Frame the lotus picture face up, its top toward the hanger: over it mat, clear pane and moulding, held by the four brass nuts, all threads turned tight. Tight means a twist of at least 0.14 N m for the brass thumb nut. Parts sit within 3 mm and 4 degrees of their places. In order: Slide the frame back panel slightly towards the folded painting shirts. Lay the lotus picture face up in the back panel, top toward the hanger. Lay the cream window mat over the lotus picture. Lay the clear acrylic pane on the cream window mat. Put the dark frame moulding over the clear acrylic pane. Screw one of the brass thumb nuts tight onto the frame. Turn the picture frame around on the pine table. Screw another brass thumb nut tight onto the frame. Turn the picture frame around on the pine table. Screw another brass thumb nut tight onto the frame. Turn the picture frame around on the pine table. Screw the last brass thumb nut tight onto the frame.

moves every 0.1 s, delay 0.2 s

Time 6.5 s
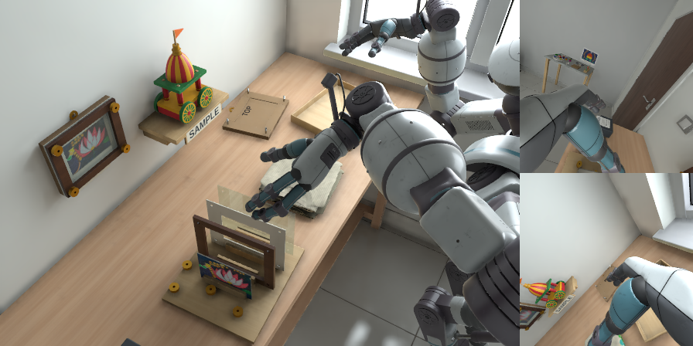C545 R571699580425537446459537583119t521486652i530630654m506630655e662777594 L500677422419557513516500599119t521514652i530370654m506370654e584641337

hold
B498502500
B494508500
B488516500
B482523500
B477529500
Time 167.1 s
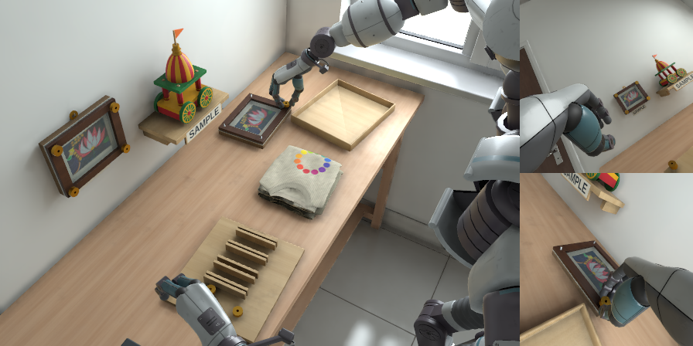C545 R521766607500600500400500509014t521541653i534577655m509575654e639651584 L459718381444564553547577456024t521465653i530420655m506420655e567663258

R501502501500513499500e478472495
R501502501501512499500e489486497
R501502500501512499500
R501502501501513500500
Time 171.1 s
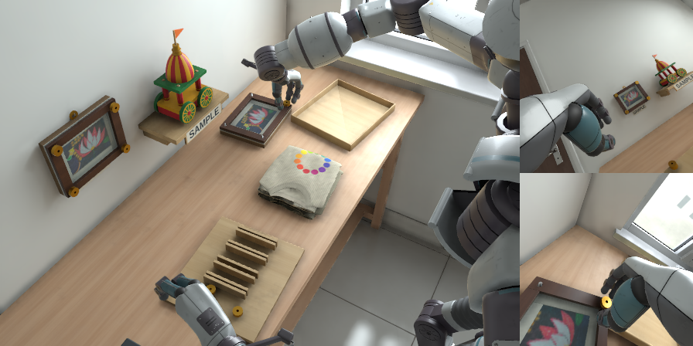C545 R521766607501600500557499582037t522529653i534587655m509587655e607662575 L459718381445564553547577456024t521465653i530420655m506420655e567663258

R501500500499445501500e552487512
R501500499499446501500
R501499499499448502500e542490506
R501500500499452502500
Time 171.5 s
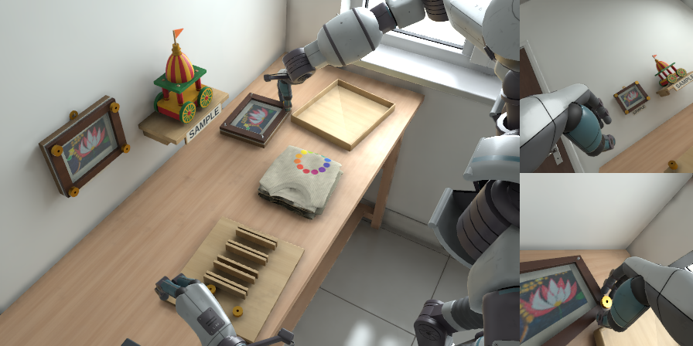C545 R521766607502600501480500598037t522529654i534587655m509586655e627656582 L459718381445564553547577456024t521465653i530420655m506420655e567663258

R501500501499462501500
R500501501498473501500
R499500501498479501500e500487500
R500500501499480501500e493480499
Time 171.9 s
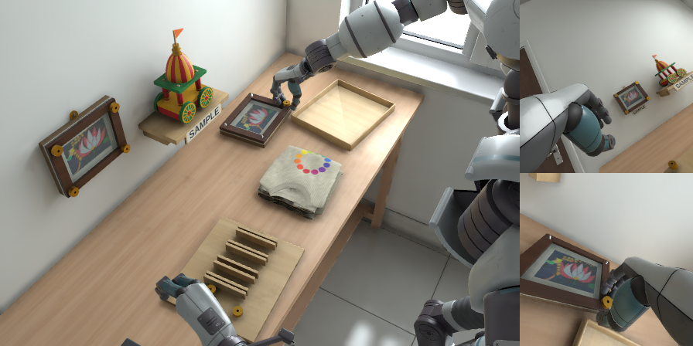C545 R521766607502600502423500564037t522529654i534587655m509586655e639652583 L459718381445564553547577456024t521465653i530420655m506420655e567663258

R500500501499480500500
R501500502499481500500
R500500501499483500500e499500500
R499500501500485500500
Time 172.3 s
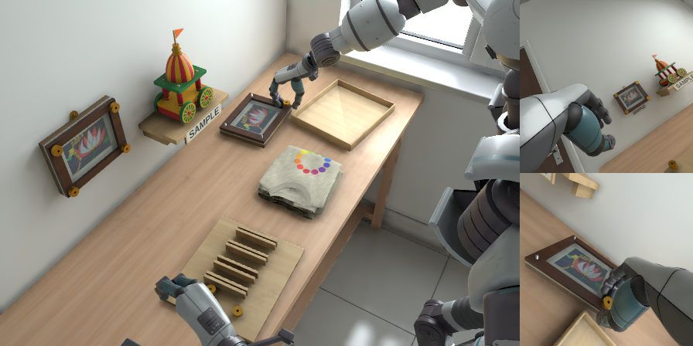C545 R521766607501600501407500537037t522529654i534586655m509586655e637646583 L459718381445564553547577456024t521465653i530420655m506420655e567663258

R500501500500485500500e515527502
R500499500500484500500
R501500500499484500500e514532500
R499499500499484501500
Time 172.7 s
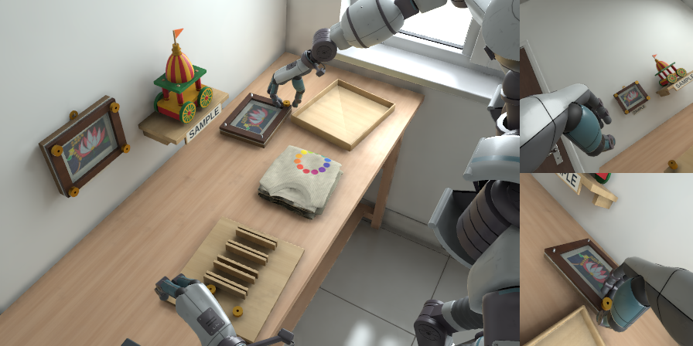C545 R521766607501600501401500515037t522529654i534587655m509586654e639650583 L459718381445564553547577456024t521465653i530420655m506420655e567663258

R500501500500481500500e506531498
R499500500500475500500e500536496
R500500501499471500500e493539494
R499499501499468501500e484537492
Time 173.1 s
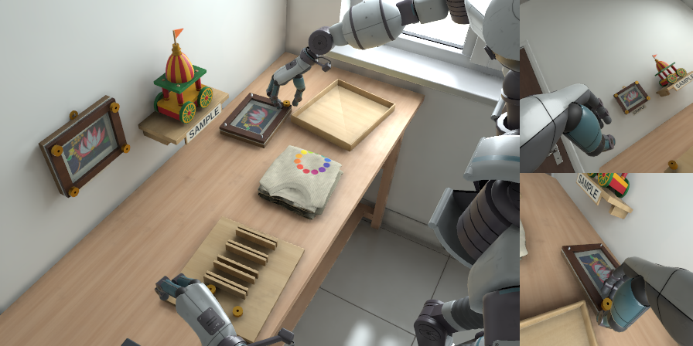C545 R521766607501600501401501490037t522529654i534587655m509586655e643662583 L459718381445564553547576456024t521465653i530420655m506420655e567663258

R500501501500462500500
R499501501500455499500
R498501501500449499500
R497501500500446499500
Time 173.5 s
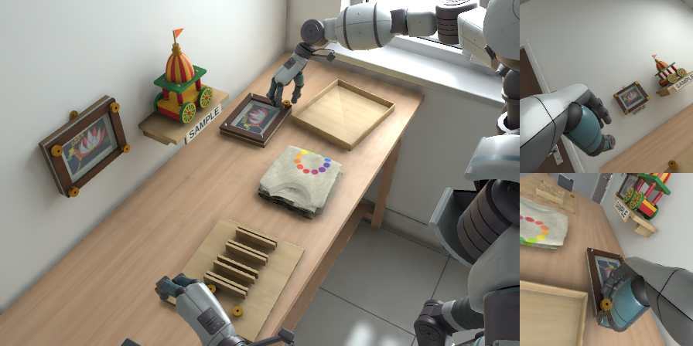C545 R521766608500600500416500446037t522529654i534586655m509586655e637677580 L459718381445564553547577456024t521465653i530420655m506420655e567663258

R497499500501452498500
R497498500501462498500
R499498500501476498500
hold
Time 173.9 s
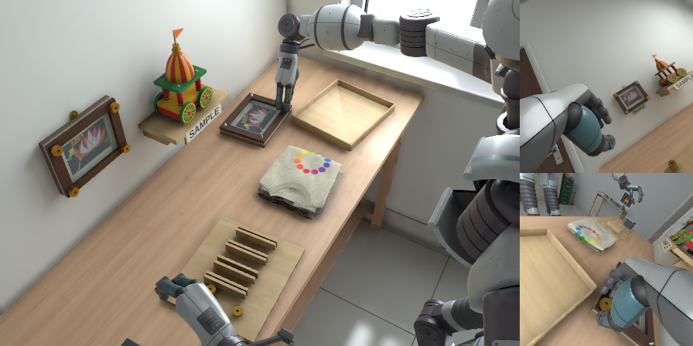C545 R521767608498600499474499404037t522529654i534586655m509586655e609682572 L459718381445565553547576456024t521465653i530420655m506420655e567663258

R500498502
hold
R500500501501500499500t500502500i500498500m500499500
Rt500505500i500495500m500496500
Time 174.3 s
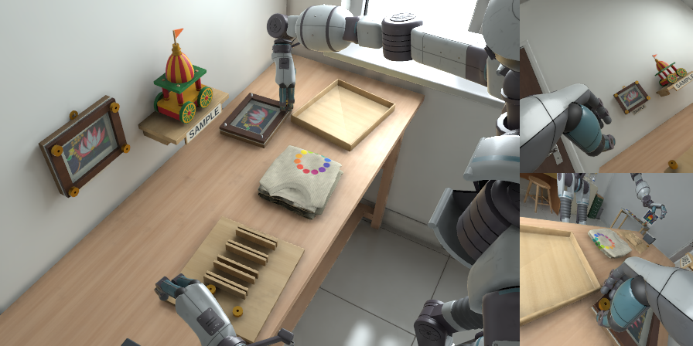C545 R521766607499600499495499400037t522529654i534586655m509586655e599682568 L459718381445564553547576456024t521465653i530420655m506420655e567663258

R500500501t500508500i500492500m500492500
R500499502t500510500m500490500
R501500503500501500500t500505500i500494500m500495500
R500500502500502500500t500501500i500497500
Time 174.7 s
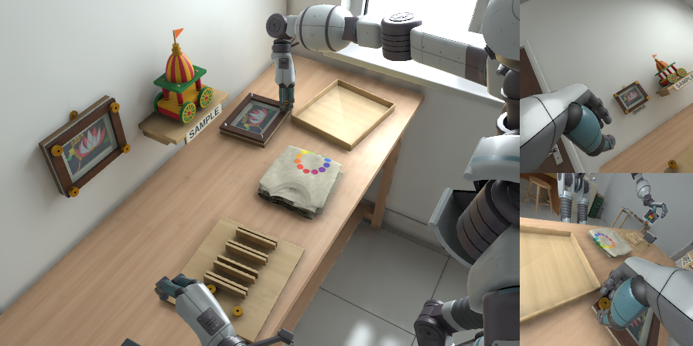C545 R521766608500600500495500400028t522534654i534582655m509583655e598681568 L459718381445564553547576456024t521465653i530420655m506420655e567663258

R500500500500502500500t500505498i499496499m500498499
R500500500500507500500t501514495i499493497m500495497
R500501500500514500500m500495497e523497511
R501500500500528500500t502513496i499493498m500495498
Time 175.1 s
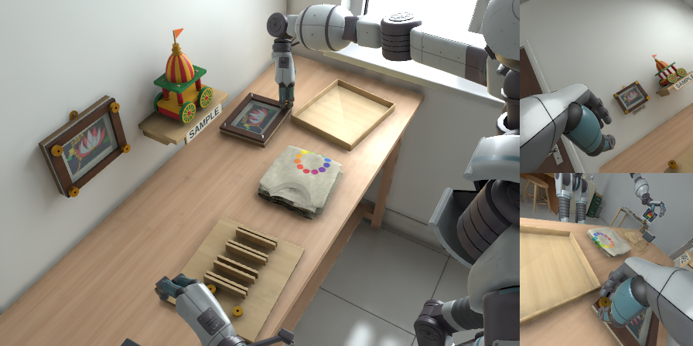C545 R521766608500600500493500400019t522538654i534578655m509577654e598681568 L459718381445564553547576456024t521465653i530420655m506420655e567663258

R501500500500543500500t502514496i498492498
R502500500500552501500t502516495i498491497m499494498e579496523
R502499499501552502500t502517495i498490497
R501499498500547502500e562485513
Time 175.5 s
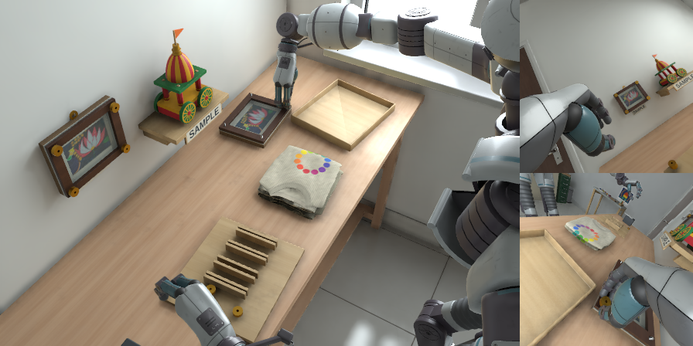C545 R521766608502600501455501411016t521540652i534577654m509576653e615681575 L459718381445564553547577456024t521465653i530420655m506420655e567663258

R500500498500541502500t502518494i498489497m500493497
R500500499500536502500e532475507
R500500499500532502500e521470506
R500500499501526501500e511470505
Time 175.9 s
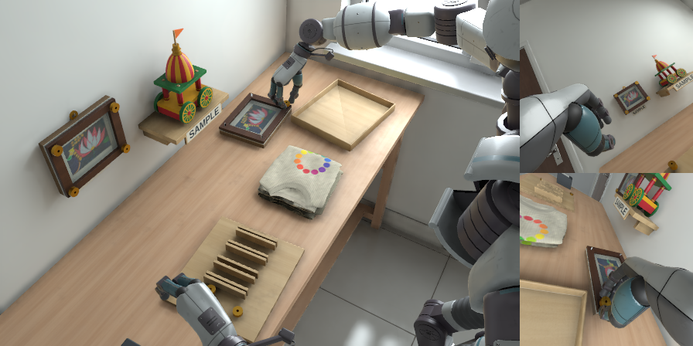C545 R521766609502600501409502459015t521541652i534577654m508575653e639676581 L459718381445564553547577456024t521465653i530420655m506420655e567663258

R500500499501522501500e504472504
R501500499500519501500e499472503
R501500500500519500500
R500500500500519500500
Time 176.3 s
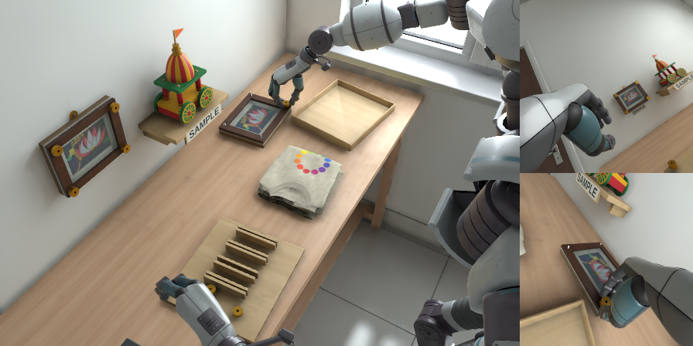C545 R521766608501600501400501498015t521541652i533577654m509575653e645664583 L459718381445564553547576456024t521465653i530420655m506420655e567663258

R500500499501519500500
R500500499501519500500
R500500500500520500500
R499500500500520500500e500503500
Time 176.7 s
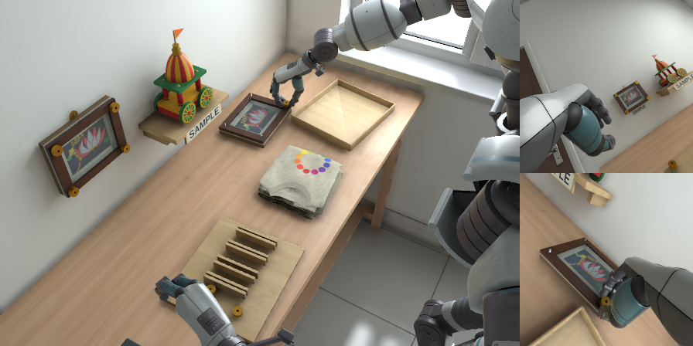C545 R521766608500600500403500525015t521541652i533577655m509575653e643655584 L459718381445564553547577456024t521465653i530420655m506420655e567663258

R499500500500520500500
R499500500501520500500
R500500500501527499500e493508499
R500500500500536500500
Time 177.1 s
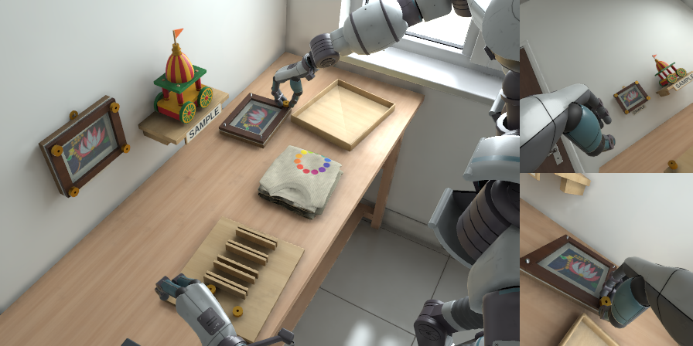C545 R521766608500600500414500552015t521541652i533577655m509575653e643655584 L459718381445564553547576456024t521465653i530420655m506420655e567663258

R499500500500543500500e476508498
R499500500501549499500
R498500499501553499500e454509493
R498500499501555499500
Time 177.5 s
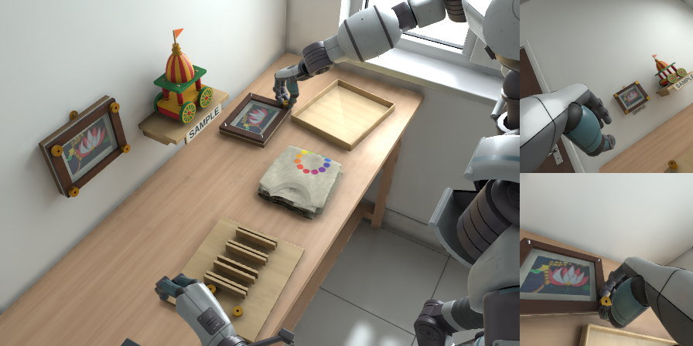C545 R521766608500600499449500586015t521541652i533577655m509575653e639659583 L459718381445564553547576456024t521465653i530420655m506420655e567663258

R498499499501555499500e446512487
R499500499500555498500
R499499499500556498500e447516481
R499499499500556499500
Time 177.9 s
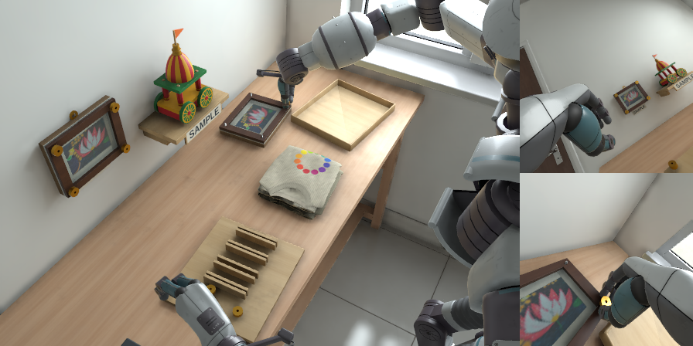C545 R521766608499600500524500597015t521541652i533577655m509575653e620664579 L459718381445564553547576456024t521465653i530420655m506420655e567663258

R499499499500552499500
R499500498499543499500e464516481
R499499498499532499500
R500499499499517499500
